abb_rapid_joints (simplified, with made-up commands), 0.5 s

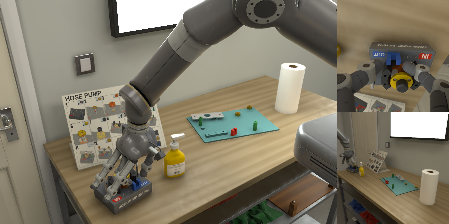R joints -79 54 -34 97 31 41 -93, 430 475 922, 12 5 -99, -29 96 1, 34, tips 0 -30 175, 30 123 159, 0 28 178, -30 124 158. Torso joints 877. Base. Camera -308 716 1535, 80 -38 -46, -44 -90 -1
MoveAbsJ [-79.4,53.5,-34.3,97.5,31.0,40.7,-93.4], v10, fine, tool0;
g_MoveTo 34.4;
Set_thumb [0.0,-29.7,175.2];
Set_index [30.3,122.8,158.6];
Set_middle [0.0,28.0,177.9];
Set_ring [-30.3,123.8,157.9];
Set_torso [876.6];
Set_base [0.0,0.0,0.0];

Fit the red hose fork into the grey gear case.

MoveAbsJ [-79.4,47.0,-34.4,106.8,31.4,37.0,-95.9], v150, fine, tool0;
g_MoveTo 22.0;
Set_thumb [0.0,-24.2,175.6];
Set_index [30.3,124.5,157.4];
Set_middle [0.0,21.4,177.9];
Set_ring [-30.3,124.1,156.7];
Set_torso [877.5];
